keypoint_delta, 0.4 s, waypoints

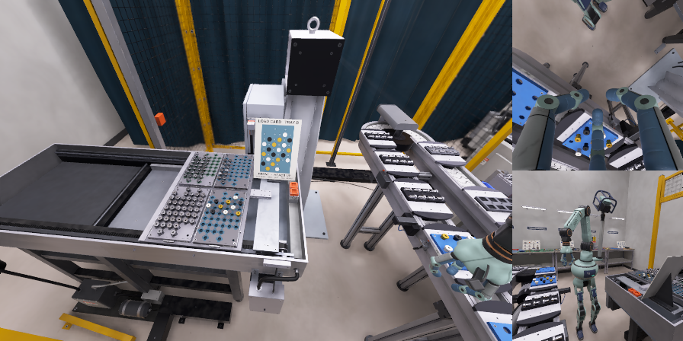R 505 531 181, -1 100 1, -11 -1 99, 30, tips 0 -23 146, 20 11 146, -20 11 146. Base. Camera 626, 0 66 75, 100 0 0

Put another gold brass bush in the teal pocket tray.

R584500444497499502507500493t500500500i500500500m500500500 B499500500
